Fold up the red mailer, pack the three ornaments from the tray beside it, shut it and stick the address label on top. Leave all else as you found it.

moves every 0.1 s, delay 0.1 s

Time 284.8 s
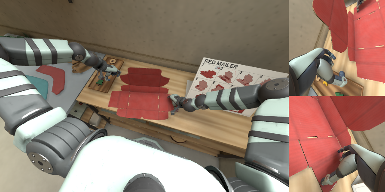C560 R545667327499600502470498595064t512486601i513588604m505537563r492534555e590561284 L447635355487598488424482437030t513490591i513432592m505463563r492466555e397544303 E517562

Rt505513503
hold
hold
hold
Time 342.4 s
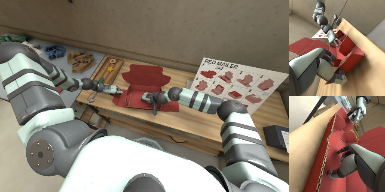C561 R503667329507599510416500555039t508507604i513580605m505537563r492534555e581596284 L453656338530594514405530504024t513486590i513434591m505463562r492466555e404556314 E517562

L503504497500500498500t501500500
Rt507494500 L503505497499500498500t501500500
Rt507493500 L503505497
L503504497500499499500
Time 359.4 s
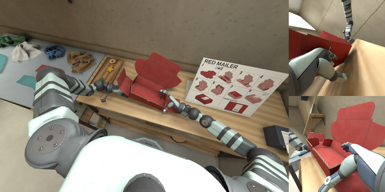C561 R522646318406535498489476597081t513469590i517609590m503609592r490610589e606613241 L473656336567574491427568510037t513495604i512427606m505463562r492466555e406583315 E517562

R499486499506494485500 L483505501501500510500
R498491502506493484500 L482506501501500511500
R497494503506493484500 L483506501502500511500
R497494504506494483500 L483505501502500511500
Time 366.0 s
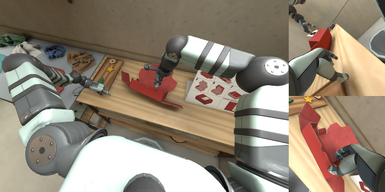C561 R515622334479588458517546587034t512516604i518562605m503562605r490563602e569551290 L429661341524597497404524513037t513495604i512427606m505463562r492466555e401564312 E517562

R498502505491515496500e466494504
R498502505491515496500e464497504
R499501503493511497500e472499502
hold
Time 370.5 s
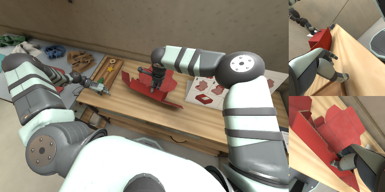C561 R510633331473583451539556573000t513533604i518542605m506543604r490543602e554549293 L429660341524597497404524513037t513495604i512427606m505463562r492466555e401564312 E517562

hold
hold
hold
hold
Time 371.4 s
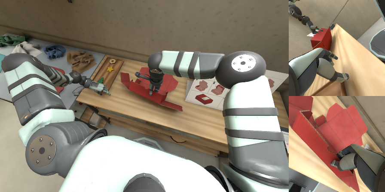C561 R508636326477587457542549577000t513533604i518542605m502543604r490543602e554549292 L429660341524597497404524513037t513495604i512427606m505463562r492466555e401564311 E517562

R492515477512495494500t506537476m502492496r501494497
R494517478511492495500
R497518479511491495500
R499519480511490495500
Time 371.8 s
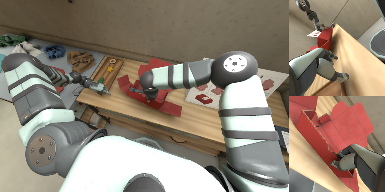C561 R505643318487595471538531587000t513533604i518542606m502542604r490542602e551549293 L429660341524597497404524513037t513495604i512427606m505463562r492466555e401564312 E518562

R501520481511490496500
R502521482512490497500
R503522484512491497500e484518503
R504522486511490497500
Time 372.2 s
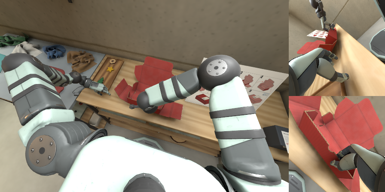C561 R505651311496599487526514595000t513533604i518543606m502542604r490541601e544552293 L429660341524597497404524513037t513495604i512427606m505463562r492466555e401564312 E517562

R507519488509488498500e494520503
R508513491507488499500t504537476i497474485m502494497r500498499e507520504
R506507495504492500500
hold
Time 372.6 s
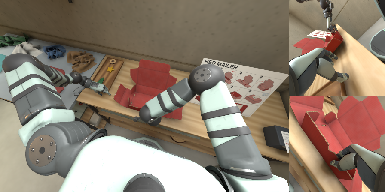C561 R507659308500600499511501599000t513533604i518543606m504542604r490540601e542561295 L429661341524597497404524513037t513495604i512427606m505463562r492466555e401565312 E518562

R501500499
hold
hold
hold
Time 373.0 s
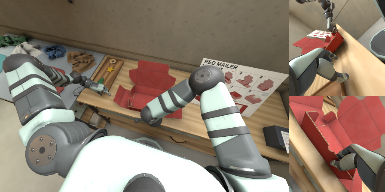C561 R508660308500600499510501599000t513533604i518543606m505542604r490540601e543562295 L429661341524597497404524513037t513495604i512427606m505463562r492466555e401565312 E518562

R500499500500493500500e515503501
R499499502500487500500e527507502
R499500501500489500500
hold
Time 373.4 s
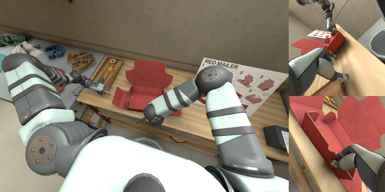C561 R507659309500600500499500600000t514533604i518543606m505542604r490540601e548563295 L429660341524597497404524513037t513495604i512427606m505463562r492466555e401564312 E518562

hold
hold
hold
Rt502529484i498479489m500496498
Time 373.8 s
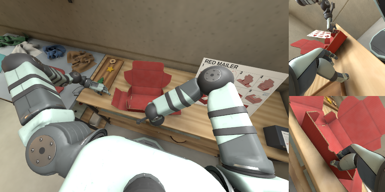C561 R507659309500600500497500600000t514533604i518543606m505542604r490540601e550563296 L429660341524597497404524513037t513495604i512427606m505463562r492466555e401564312 E518562

Rt500511496i499493497m500499499r500499500
Rt500499500i500501500m500501500r500501500
hold
Ri500501500m500501500r500501500
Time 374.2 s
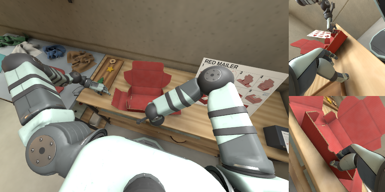C561 R507659309500600500497500600000t514531605i518544606m505543604r490541601e550563295 L429660341524597497404524513037t513495604i512427606m505463562r492466555e401564312 E517562

Rt500500499m500501500r500502500
Rt500498499i500503500m500503500r500504500
Rt500494499i500508499m500507500r500508500
Rt499490500i500513499m500511501r500511501
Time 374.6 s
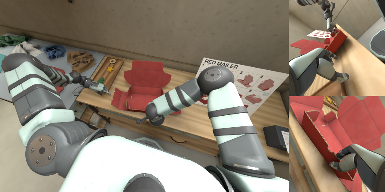C561 R507659309500600500497500600004t513529604i518546606m505545604r490544601e550563295 L429660341524597497404524513037t513495604i512427606m505463562r492466555e401564312 E517562

Rt499489500i500513499m499513501r500513501
Rt499489501i500511500m499513501r500510501
Rt500490500i500510500m499513500r500511500
Rt500489500i500510500m499512500r500512500
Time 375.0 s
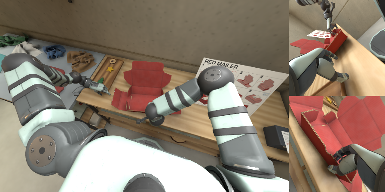C561 R507659309500600500497500600031t512517604i518561605m504560605r490557602e550563295 L429660341524597497404524513037t513495604i512427606m505463562r492466555e401564312 E517562

Rt500489500i500511500m499512500r500513500
Rt500488500i500511500m500512500r500514500
Rt500488500i500511500m500512500r500514500
Ri500508500m500508500
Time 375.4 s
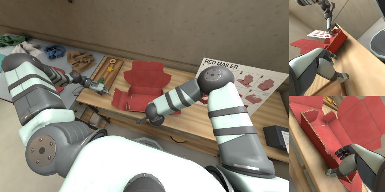C561 R507659309500600500497500600058t512504604i518574605m503575605r490573602e550563295 L429660341524597497404524513037t513495604i512427606m505463562r492466555e401564312 E517562

Rt500496500i500505500m500504500
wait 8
R501498499
R501490499
R501482499
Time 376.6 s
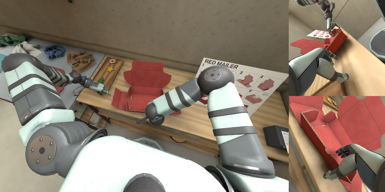C561 R507659309500600500497500600070t512498604i518581605m503581605r490581602e550563295 L429660341524597497404524513037t513495604i512427606m505463562r492466555e401564312 E517562

R500475499
R500473499500499500500
R500478502501493499500
R500487505501487499500e524492497
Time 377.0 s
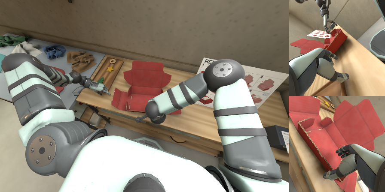C561 R507650309500600500496500600070t512498604i518581605m503581605r490581602e551555294 L429660341524597497404524513037t513495604i512427606m505463562r492466555e401564312 E517562

R500494507501483499500e529501498
R500498508501482498500
R499500509501482498500
R498500508501481498500
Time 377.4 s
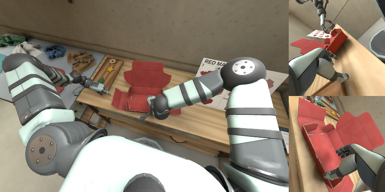C561 R507647312503600501475499597070t512498604i518581605m503581605r490581602e561554293 L429661341524597497404524513037t513495604i512427606m505463562r492466555e401564312 E518562

R499500508501481499500 L500499498
R499500508501481499500
R500500508502481498500
R499500508502481498500
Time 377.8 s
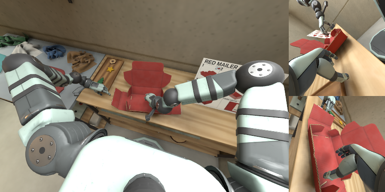C561 R506647316505600503450499586070t512498604i518581605m503581605r490581602e571554291 L429661341524597497404524513037t513495604i512427606m505463562r492466555e401564312 E518562

R499500509502481499500
R499500509501482499500
R500501508501482498500e508505498
R500504507502482498500
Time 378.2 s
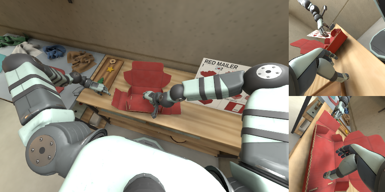C561 R506647320506600507428499570070t512498604i518581605m503581605r490581602e575555289 L429661341524597497404524513037t513495604i512427606m505463562r492466555e401564312 E518562

R500515505501487499500
R500527502500493500500
R500534500
R501533499
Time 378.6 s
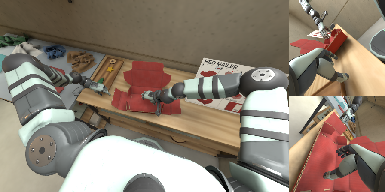C561 R506654323507599509416500555070t512498604i518581605m503581605r490581602e576560290 L429661341524597497404524513037t513495604i512427606m505463562r492466555e400564312 E517562

R501526499
R500519499
R500515499
R501513498
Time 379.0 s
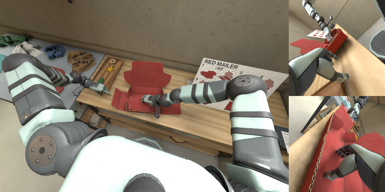C561 R506665323507599509416500555070t512498604i518581605m503581605r490581602e574569291 L429661341524597497404524513037t513495604i512427606m505463562r492466555e400564312 E517562

R502510498
hold
hold
Rt502500500
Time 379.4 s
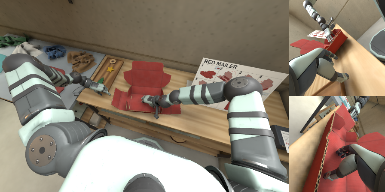C560 R505667324505599510416499555070t512498604i517579605m503581605r490581602e574571292 L429661342524597497404524513037t513495604i512427606m505463562r492466555e400565313 E517562

Ri502502500 L502500499500499501500
Rt502501501i502503500 L511503495500499503500
L521507490500499506500
L528509486501499509500
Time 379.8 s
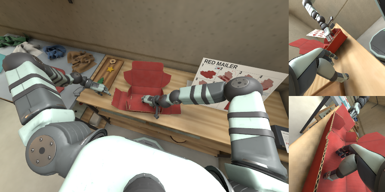C560 R505667325505599510416498555070t512497604i517579605m503581605r490581602e574571292 L431661341522597497403523512037t513495604i512427606m505463562r492466555e402563314 E517562

Ri502504500 L529509485501499510500
L526506488501499507500
Ri502504500 L523503492500499504500
Ri501505499 L521501495500500499500
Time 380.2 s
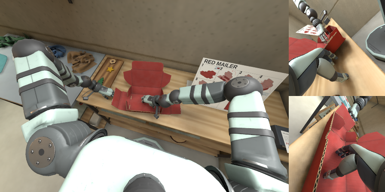C560 R505667325505599510416499555069t513498605i518579606m503581605r490581602e574571292 L441665335511599499401511511037t513495604i512427606m505463562r492466555e412557320 E517562

Rt501501500 L519498497500500495500
Rt500502500i500501500m500499500 L515496498499500489500
Rt500507501i500498500m500498500 L513494499498500485500
Rt500510501i500496501m500497500 L511492499498500483500
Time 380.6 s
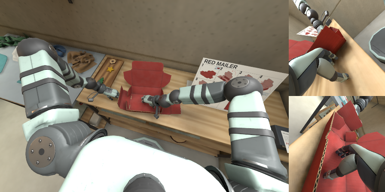C560 R505667324505599510416499555069t512498605i517579606m503581605r490581602e574571292 L449665334518598498402518511037t513495604i512427606m505463562r492466555e413558320 E518562

Rt501509501 L512489499499500484500i500498499
Rt501507501i501498500m500499500 L514488499499500488500
Rt501505501i501499500m500501500 L516489499499500492500
R503510498t501504500 L517491498499500495500i500496500
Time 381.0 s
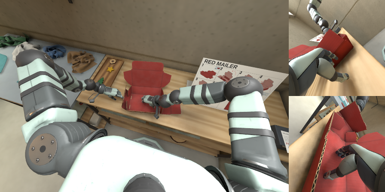C560 R505667324505599510416498555068t512498605i517579606m503578605r490581602e574571292 L455661333538592496408538510036t513495604i513428605m505463562r492466555e407565317 E518562

Rt501503500i501500500 L515492498500500496500e497500498
Rm500501500 L507489499500500495500e493500495
L499485500499500494500
Rt501502500m500501500 L499483500499500494500i500496500
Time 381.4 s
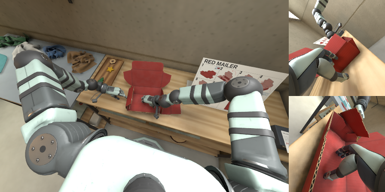C561 R505667324505599510416499555069t512498604i517579605m503579605r490581602e574571292 L460657332545589495411545510037t513495604i513427605m505463562r492466555e405565316 E517562

Ri501501500 L503482500500500495500
L508483499500500495500i500498500
Rt501502501 L511485499499500495500
L514489498499500495500
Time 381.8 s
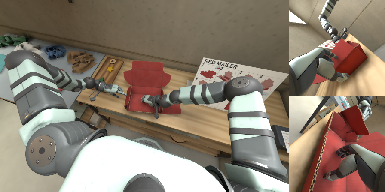C560 R505667324505599510416498555069t512497604i517579605m503580605r490581602e574571292 L461649333552585494415552509038t513495604i513425605m505463562r492466555e403563314 E518562

L515493498499500496500i500500499
L516497498499500496500
L515500499500500496500i500501500
L509501499500500497500
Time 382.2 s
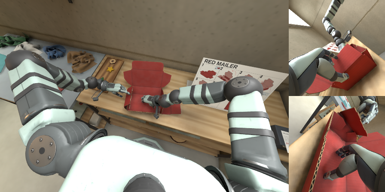C560 R505666324505599510416499555069t512497604i517579605m503580605r490581602e574570292 L467646332558582493419558509038t513495604i513425605m505463562r492466555e403564315 E518562

hold
hold
L501500500
R504508498
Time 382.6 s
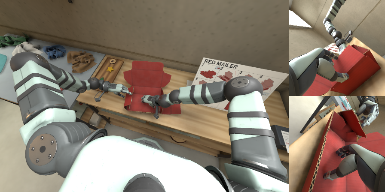C561 R505666324505599510416499555069t512497604i517579605m503580605r490581602e574570292 L469646332560580493421560509038t513495604i513426605m505463562r492466555e404565315 E517562

R504496498
R503483498e504486498
R501468499e506478497 Li500501500
R501460497t500499500m500501500e505472496
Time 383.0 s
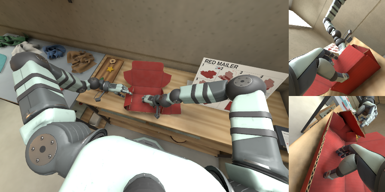C561 R506664323506599509416500555069t512499605i518580605m503580605r490581602e575568291 L470646331560580493421560508038t513495604i513426605m505463562r492466555e404565314 E518562

R502456496499501502500e508469493
R504458495497502505500e516474489
R507472494495505510500
R510488491493507514500
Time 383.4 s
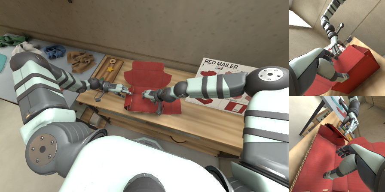C561 R506647323503600508417498556070t512498605i518580605m503581605r490581602e580556288 L470646331560580493421560508037t513495604i513427605m505463562r492466555e404565314 E517562

R511496489492508516500
R511498489492509517500
R510498488493509517500
R510498488493509516500
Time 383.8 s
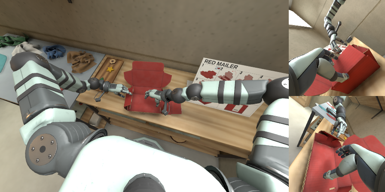C561 R509643318481598498426487566070t512498605i518580605m503581605r490581602e592560281 L469646331560580493421560508037t513495604i513427605m505463562r492466555e403565314 E517562

R510498489492508516500
R510499489492508517500 Li499499500
R510499488492508517500
R510498488492508516500
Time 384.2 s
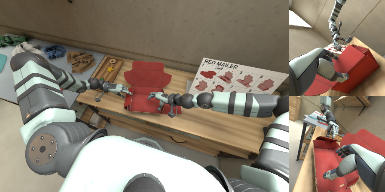C561 R513642314458590492439478576070t512498605i518580605m503581605r490581602e603568272 L469646331560580493421560508037t513495604i513427605m505463562r492466555e404565314 E518562

R511498488492509516500 Li500500501
R510499489492509516500
R510499488492508516500
R510499488493508517500
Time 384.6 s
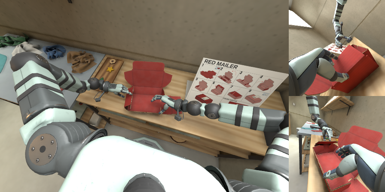C561 R516642309437577489455475586070t512498605i518580605m503581605r490581602e610576263 L469646331560580493421560508038t513495604i512426606m505463562r492466555e403565315 E518562

R510499488493509517500
R510499488492509516500 Li501501499
R510499488492508516500
R509499488492508516500
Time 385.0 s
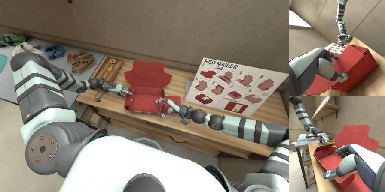C561 R519641304419558491472476593070t512498605i518580605m503581605r490581602e615583253 L469646331560580493421560508037t513495604i512426606m505463562r492466555e403565315 E517562

R509500488492509516500
R508500488493508516500
R506500492496505510500
hold
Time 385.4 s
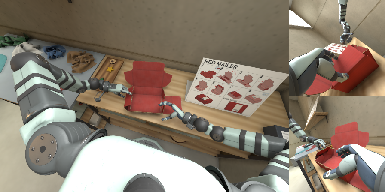C561 R523640300407537496489482598070t512498605i518580605m503581605r490581602e616589245 L469646331560580493421560508037t513495604i513427605m505463562r492466555e403565315 E517562

R500499499 L500500499i500499500
hold
hold
hold
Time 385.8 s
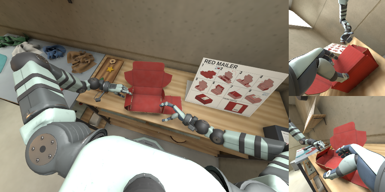C561 R523640299406534497491483598070t512498605i518580605m503581605r490581602e617590244 L469646331560580493421560508037t513495604i513426605m505463562r492466555e403566315 E518562

R499500499
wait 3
Rt500499500i500502500
Rt500492498i500510497m500505499r500502500 Li500501500
Rt500482494i500520492m500516495r500511497
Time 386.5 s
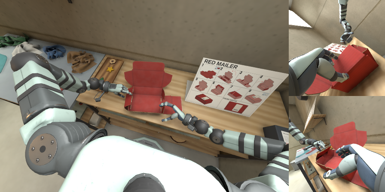C561 R523640299406534497491483598070t512498605i518580605m503581605r490581602e616590244 L469646331560580493421560508037t513495604i513426605m505463562r492466555e403566315 E517562

Rt499476489i500522489m500520492r500519493 Li500501501
Rt499478486i500521487m500520490r500522490
Rt500487489m500517490r500520489
Rm500511493r500513492
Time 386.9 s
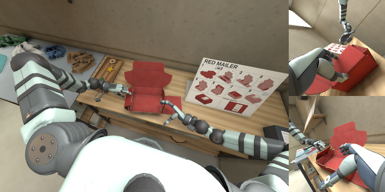C561 R523640299406534497491483598081t512475596i518604595m503600598r490598596e616590244 L469646331560580493421560508037t513495604i513427606m505463562r492466555e403566315 E517562

Rt501498497r500507495
hold
R501501505t500500501i500499501m500499500r500500499e498504502 Li500500499
R502505516501499501500r500499500
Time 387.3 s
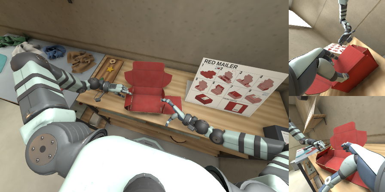C561 R523640299406534497491483598081t512469589i518610590m503611591r490611588e616590244 L469646331560580493421560508037t513495604i513427606m505463562r492466555e403566315 E517562

R503509526 Li499500499
R504510533502499500500
R504510535502499500500
R504510534502499500500
